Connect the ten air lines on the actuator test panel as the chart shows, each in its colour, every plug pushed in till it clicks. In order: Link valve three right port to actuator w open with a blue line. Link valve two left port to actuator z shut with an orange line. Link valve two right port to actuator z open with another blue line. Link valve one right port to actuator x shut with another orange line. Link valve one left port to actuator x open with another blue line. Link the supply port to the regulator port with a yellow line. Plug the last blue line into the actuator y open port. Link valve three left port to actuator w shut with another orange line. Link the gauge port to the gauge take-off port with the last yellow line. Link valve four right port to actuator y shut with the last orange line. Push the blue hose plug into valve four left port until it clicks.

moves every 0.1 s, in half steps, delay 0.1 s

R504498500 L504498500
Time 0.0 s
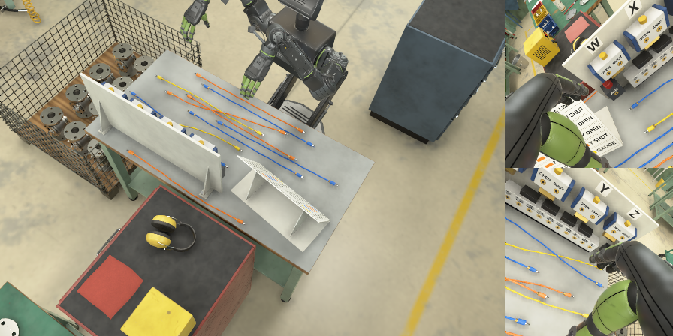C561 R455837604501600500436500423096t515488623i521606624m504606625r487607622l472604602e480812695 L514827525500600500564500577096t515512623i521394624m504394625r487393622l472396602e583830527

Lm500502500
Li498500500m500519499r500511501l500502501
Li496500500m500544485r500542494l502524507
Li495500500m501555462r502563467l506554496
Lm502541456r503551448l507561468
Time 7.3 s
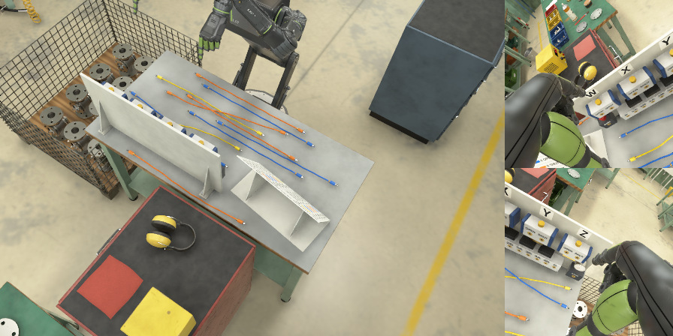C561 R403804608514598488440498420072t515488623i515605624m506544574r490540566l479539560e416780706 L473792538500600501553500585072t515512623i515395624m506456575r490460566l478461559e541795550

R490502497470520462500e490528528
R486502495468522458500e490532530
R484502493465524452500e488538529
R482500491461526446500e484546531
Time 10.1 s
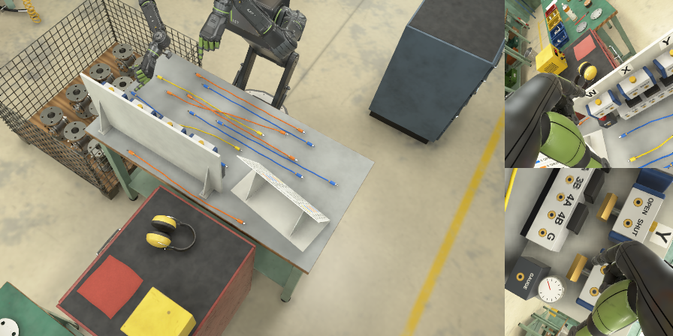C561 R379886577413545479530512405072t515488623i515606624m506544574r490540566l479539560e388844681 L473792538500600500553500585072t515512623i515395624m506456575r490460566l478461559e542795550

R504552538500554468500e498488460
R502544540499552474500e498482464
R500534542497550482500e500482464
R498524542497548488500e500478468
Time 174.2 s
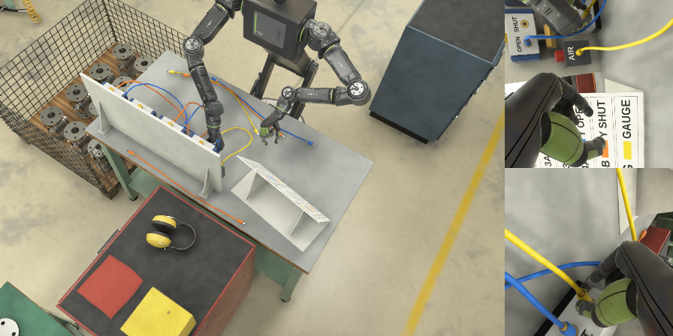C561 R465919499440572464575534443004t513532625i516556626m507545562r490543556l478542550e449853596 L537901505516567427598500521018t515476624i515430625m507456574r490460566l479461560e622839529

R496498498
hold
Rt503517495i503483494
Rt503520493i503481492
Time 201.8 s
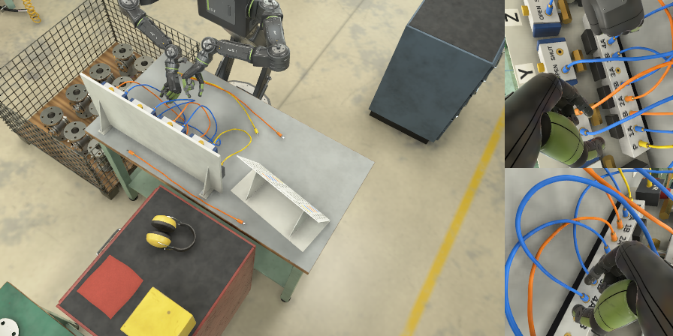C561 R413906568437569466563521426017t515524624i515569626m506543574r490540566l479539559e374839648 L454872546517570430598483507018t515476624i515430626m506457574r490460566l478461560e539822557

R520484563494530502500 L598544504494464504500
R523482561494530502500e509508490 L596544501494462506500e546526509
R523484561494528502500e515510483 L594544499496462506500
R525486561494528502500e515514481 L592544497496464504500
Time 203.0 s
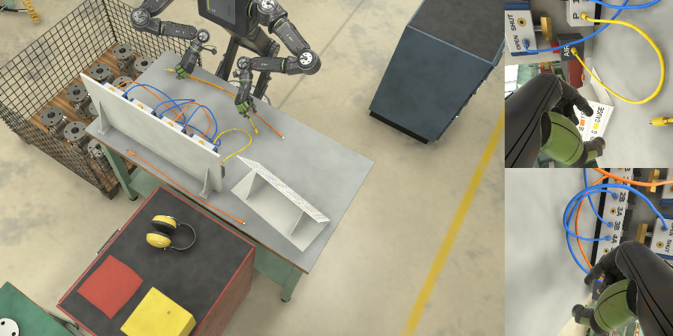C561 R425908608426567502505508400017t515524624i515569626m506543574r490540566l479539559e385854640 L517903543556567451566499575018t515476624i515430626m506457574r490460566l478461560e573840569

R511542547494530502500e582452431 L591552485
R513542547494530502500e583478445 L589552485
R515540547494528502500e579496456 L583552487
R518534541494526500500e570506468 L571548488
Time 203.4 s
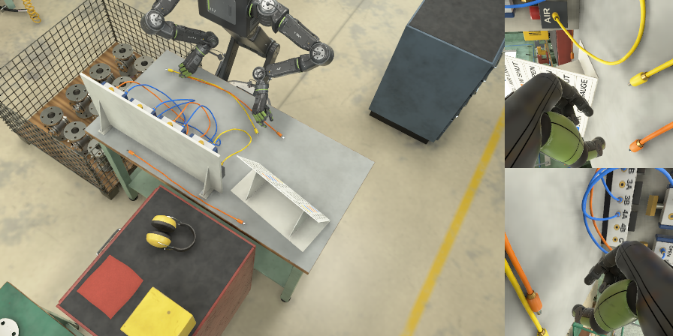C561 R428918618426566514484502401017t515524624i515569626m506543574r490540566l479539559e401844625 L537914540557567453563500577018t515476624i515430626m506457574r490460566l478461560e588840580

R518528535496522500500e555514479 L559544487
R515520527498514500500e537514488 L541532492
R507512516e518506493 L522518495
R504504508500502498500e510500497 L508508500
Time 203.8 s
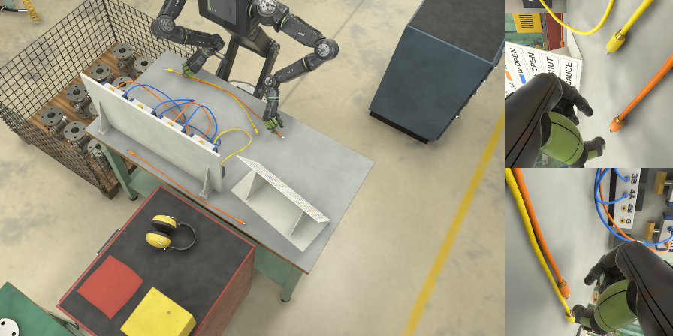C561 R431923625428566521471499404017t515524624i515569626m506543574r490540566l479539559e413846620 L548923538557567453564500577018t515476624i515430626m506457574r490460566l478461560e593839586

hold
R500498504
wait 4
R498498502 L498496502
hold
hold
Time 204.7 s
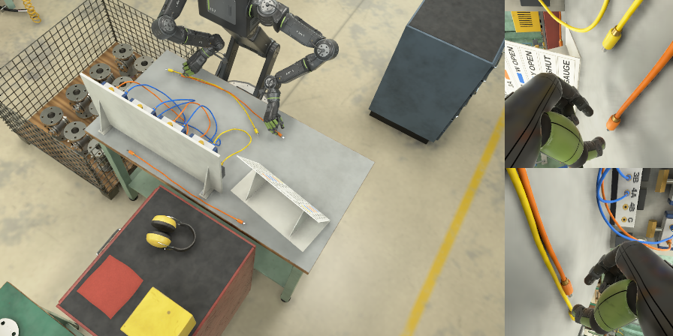C561 R431924625429567522471500404017t515524624i515569626m506543574r490540566l479539559e414846620 L548924537557567453564500577018t515476624i515430626m506457574r490460566l478461560e593839586

R498500502t500501500i500497500 L498498502500502500500
R496502500500502500500t500505500i500494500 L500502502500506500500
R494506498e492512506 L502508504500510500500
R492512496500504500500t500503499i500496499e488516507 L502514504500512500500
R488516495498506500500t500507499i501492498m500500498r500500498l500500499e488516507 L502516504500510500500
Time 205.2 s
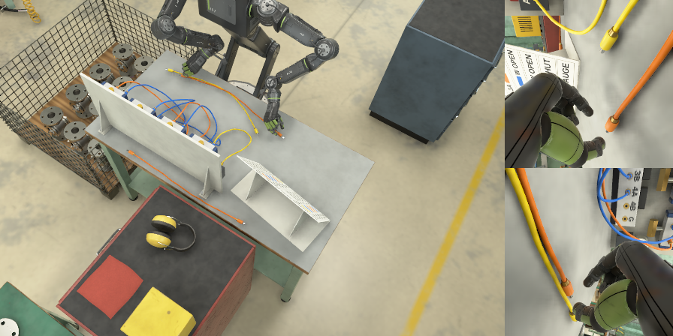C561 R431924625429567523470500405011t515528624i515565626m506543574r490540566l479539559e413847620 L548925537555567450567500574018t515476624i515430626m506457574r490460566l478461560e593839587

R490516497t500501500i499500500m500500501r500499500l500499500e490518507 L502516504500506500500
R496518500i499502501m500500501r500500501e494524508 L500514504
R500518502500500500500i499504501m500500501r500500501l500500501e498522506 L500514502
R500518502e498520506 L500514502
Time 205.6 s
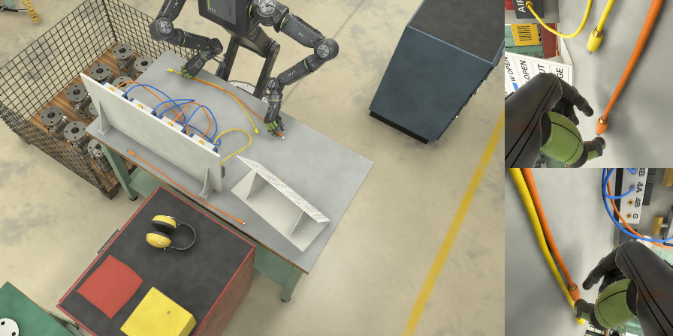C561 R429928624430567524467500406007t515531624i515563625m506543574r490540566l479539559e411851622 L548929537553567448570500571018t515476624i515430626m506457574r490460566l478461560e593840586

R500514502e500516506 L500510504e500508496
R498510502e500512504 L500506504
hold
L500500502i500501500
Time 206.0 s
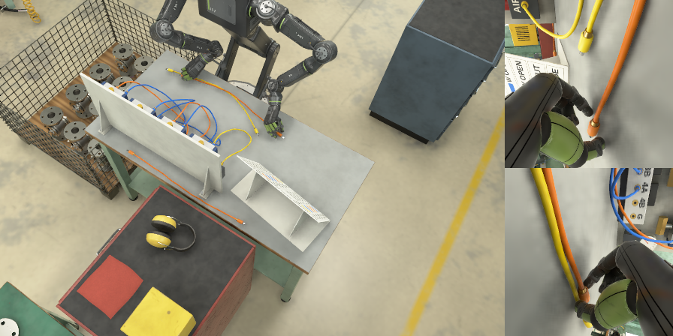C561 R429931624430567524467500406008t514530624i515564626m506543574r490540566l478539560e410855623 L548931538553567448570500571018t515476624i515430626m506457574r490460566l478461560e592842585

Lt500498500i500505499
R498502502t501503501i501494500 Lt501493499i501509498m500500498r500500498l501499498
Lt501489498i502513497m500500497r500500497
Rt501504500i501493499 Lm500500497l501500497
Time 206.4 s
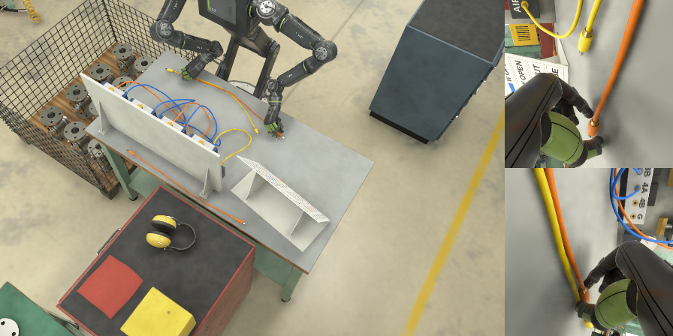C561 R429932624430567524467499406007t513531624i515562626m506543574r490540566l478539560e410855623 L549932537553567448570500571012t515473623i515435625m506457573r490460565l479461559e592842585

Rt502506500i501492499 Lt501493499i501507499m500500497r500500497l501500497
Rt502507499i501496499 Li501505499m500500497r500500497
Lt501495499i501506499m500500497r500500497l500500498
Ri501492498 Lt501494499i501507499m500500497r500500497l500500498
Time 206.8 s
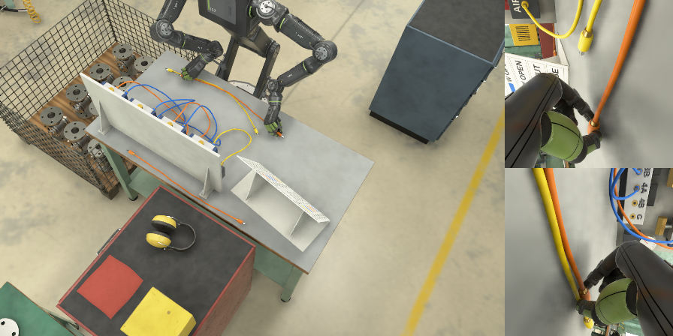C561 R429931624429567524467499406004t513533625i515561627m506543574r490540566l478539560e410855623 L548931537553567448570500571004t515467623i516440624m506457569r490460561l479460555e592842585

Rt502510497i502487497m500500498r500500498l501500498 Lm500500497l500500498
Rt503514496i503483495m500500497r500500497 Lt501493499i501508498m500500497r500499497l500499498
Rm500500497r500500497l501500497 Lt501492498m500500497l500499498
Rm500500497r500500497l501500497 Li501509498m500499498r500499498
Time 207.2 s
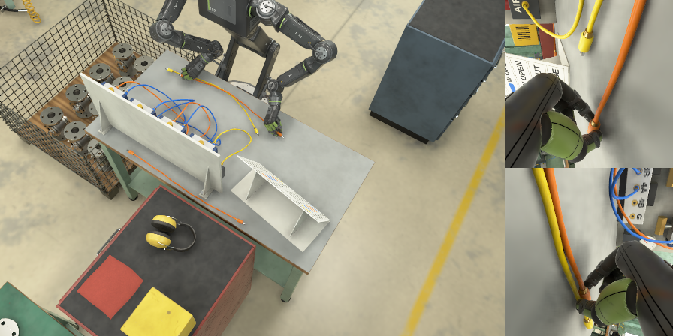C561 R429931623429567524467499406003t514534625i515560627m506544572r490540564l479539558e410855623 L548931537553567447570500571003t515467623i516441624m506456565r490459558l479460553e592842585

Rt502515495m500500497r500500497 Lt501491498m500499498r500499498l500499499
Ri503484495m500500497r500500497l500500498 Li501509497m500499499l500499499
Rm500500497r500500497l500500498
Rm500500497l500500498 Lr499498499
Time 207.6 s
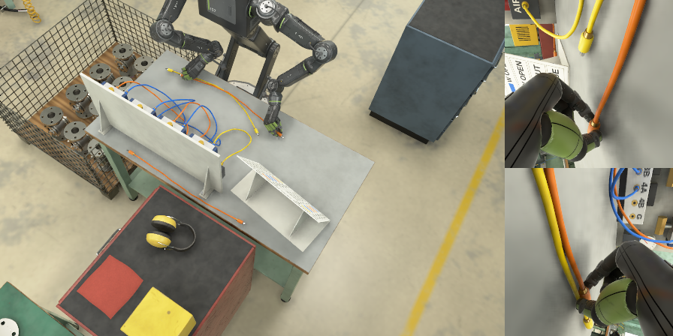C561 R429931624429567524467499406003t514534625i516560627m506544569r490540561l479539555e410855623 L548931538553567448570500571003t515466624i516441625m506455563r490458556l478459551e592842585

R498500504t503520493i504479492m500500497r500501497l500501498 L500498500t502486495i503514495r499499500
R498494504t503522492i504476490m500500497l500501498 L500492500500502500500t502483494i503517493
R496480500502496498500t503522492m500500497 L498476498500506498500t502482494i503518493
R492462496504490498500m500501498r500501499l500501499 L492454494500510494500t502486495i502515494
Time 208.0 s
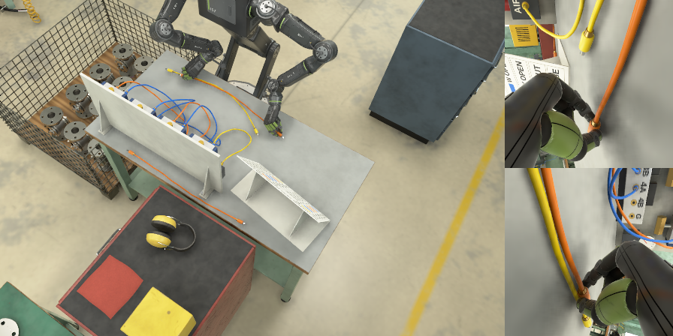C561 R429930624430567524467500405001t513535624i519558627m506544565r490541558l479540552e410854623 L548931537552567447571500570002t515466623i516441625m506455563r490457556l478458551e592841585

R487440487504484500500t503516495i500482493m500501498l500501499e474446499 L482436491503518490500t501492497i501509497
R483424475506476500500t503511497i500487496r499501499e455440509 L472424490505526488500t501494498i501507498
R482418461506470498500r499501499l500501499e445432519 L461420490505530486500t501492498i502508498
R481420449506468498500e455412519 L451424487503532486500t501490497i502510497e511490517
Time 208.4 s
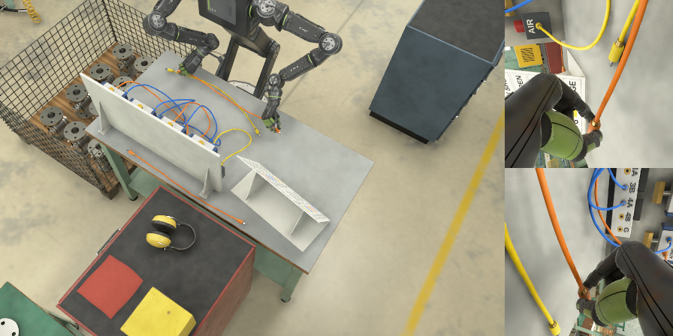C561 R426917619427566516482504402002t514534625i516559627m506545563r490542557l478541551e404845624 L544917535549565442581492559003t515466623i516441625m506455563r490457556l478458551e597837592

R479424441508468500500t502513496i502485495r500501499 L443430487503534484500t501488497i502512496
R480430433508468500500t502516495i502483493 L439432485505534484500t501486496i502515495
R482438429508468498500t502518494i503481492e458426540 L435438484505532484500t501484495i502516494
R482442425506466498500t502520493i503479492e443464551 L431442486505532484500t502483494i503518493
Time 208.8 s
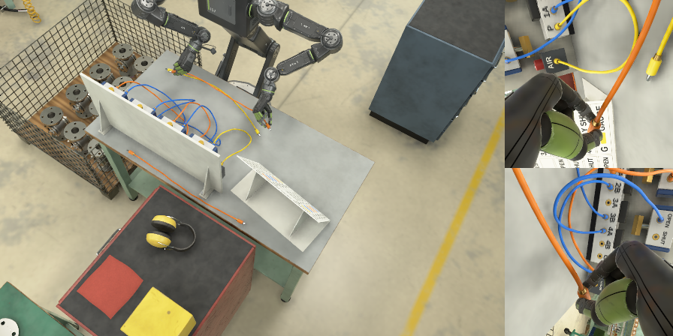C561 R422902604425566502505509401002t514534625i516558626m506545562r490543556l478542551e395825629 L531903531541562433591481537002t515466624i516441625m506455563r490457556l478458551e599835594

R480448421506466498500t503522492i504478491e445482551 L427446486505534484500
R479454417506468498500i504477491 L427448484505534484500
R483462411506468498500 L425450482505532486500
R487470409508466498500 L427454480505532486500
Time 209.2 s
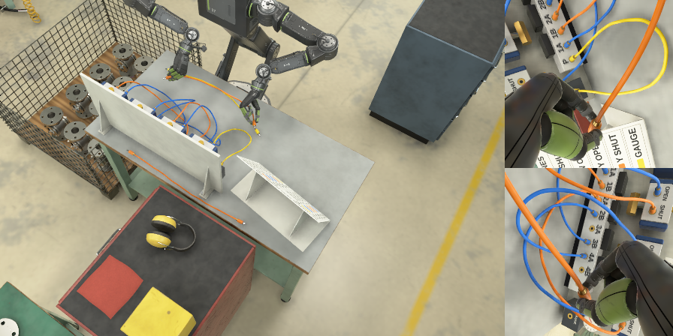C561 R418891586427567488529514405002t513535625i516558626m506545562r490543556l478542551e385818639 L515891527530561427594469513002t515466624i518442625m506455563r490457556l478458551e594836587

R489480409508466498500 L425456480503532484500
R489490407506468498500e506492496 L425456478503532484500
R491506407506468498500 L421458476505534484500t502486495i501515494
R497518408506466498500 L421460474505534484500t502484494i501517493
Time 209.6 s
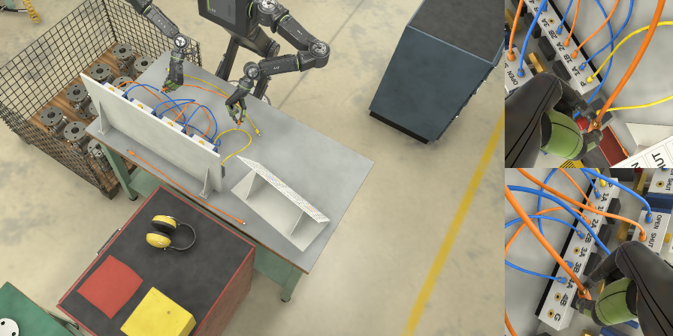C561 R417888564432568474551520416002t513535625i516558626m506545562r490543556l478542551e384814640 L499882521519561423590458490002t515466624i518442625m506455563r490457556l478458551e583836576

R501534414508466498500e514548473 L421462474505532484500t502483494i501518492e429480452
R505548420508466498500e516562469 L423466472505532484500e422476458
R508562428508466496500e520576467 L422470466503532484500
R509570438506468496500 L424478464503532486500
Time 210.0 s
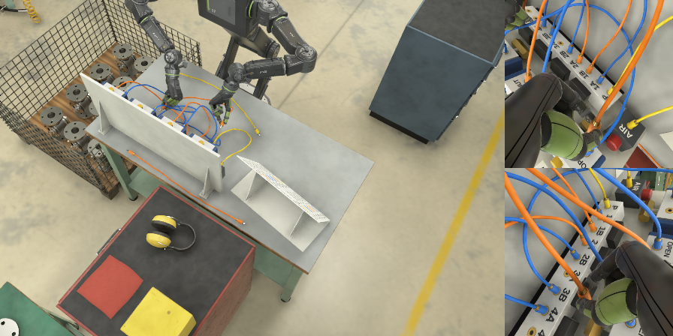C561 R418896545440571462570524433002t513535625i516558626m506545562r490543556l478542551e388821635 L481875514507562422579449467002t515466624i516442625m506455563r490457556l478458551e568832565

R511572451506472498500 L432484464505530488500
R512562463504478500500 L444490467503524490500
R511544477502484500500e523552483 L459496474500516492500
R507526490t504520493i504480492r500501500e510540495 L475500485500508496500t502485495i503514494
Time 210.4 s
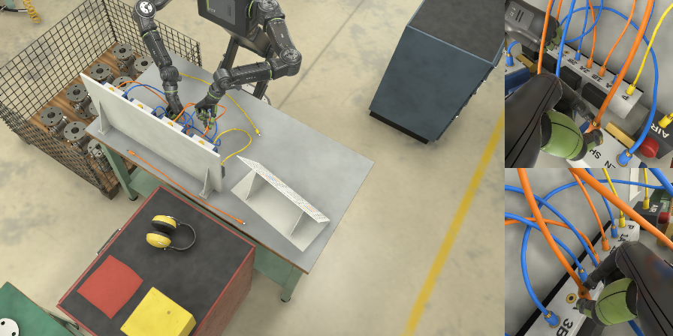C561 R420909534448573455581526448002t513534625i516558626m506545562r490543556l478542551e394833629 L467873505497565424567444451002t515466624i516442625m506455563r490457556l478458551e552830559

R502514500500498498500t503514496i503486495e504528498 L486498495500504498500t501492497i501509497r500499499
R502504502t502512497i501487496e504512498 Lt501494498i501507498
hold
hold
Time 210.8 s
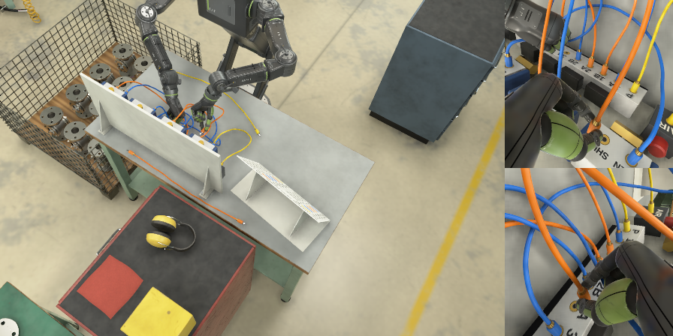C561 R421912533450573454583525450003t513534625i517558627m506545562r490543556l478542551e395839628 L465873504496565424564443449003t516466624i516441625m506455563r490457556l478458551e547830558

hold
L500498502
hold
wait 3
R496508502498502502500 L502506498
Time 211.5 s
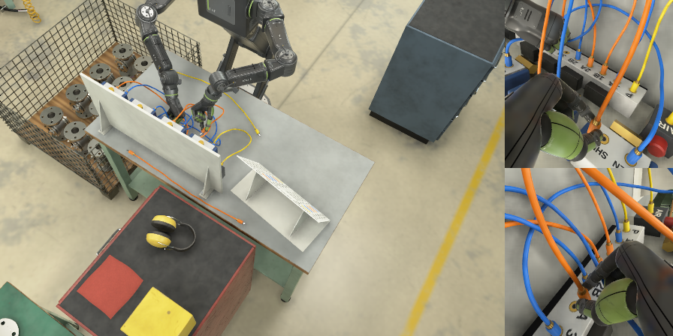C561 R421912533450573454583525450003t513534625i516558627m506545562r490543556l478542551e395838628 L465874504496565424564443449003t516466624i516441625m506455563r490457556l478458551e547829558

R494518502496504504500t503516495i503484494 L504514492502500498500t500491497i502511496
R492528502494504504500 L507520486504500496500
R490530499494506504500i503484494 L507522486504500496500t499490497i502512496
R488524497496506504500t503519494i502481493 L503516488
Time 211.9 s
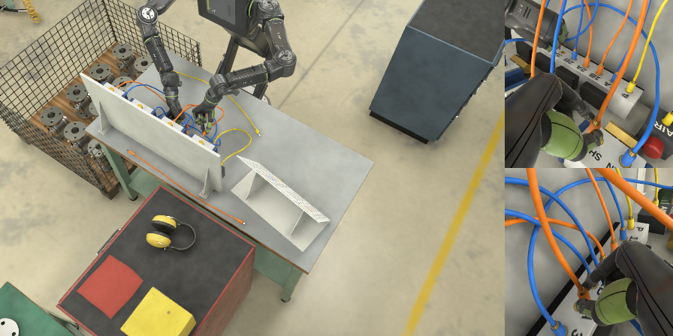C561 R420915532448571453581525447003t513534625i516558626m506545562r490543556l478542551e396841628 L466877502497566425564443448003t516466624i516441625m506455563r490457556l478458551e546831557

R490512493t504522492i503479491 L497508490
R490506491498500502500t504525491i504476490 L493500490
R492502492t504527489i505474488 L492498492
R492502494t504530488i505471487 L492498494
